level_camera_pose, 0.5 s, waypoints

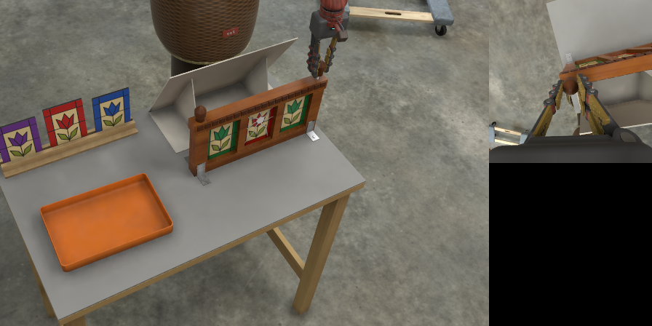R 317 1100 1343, 2 100 -1, -94 2 -34, 29. Base. Camera 1354, 7 75 66, 100 -9 0
R579775586502600499406502466029 B500500500

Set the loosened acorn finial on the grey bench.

R583768576501600500402502521001
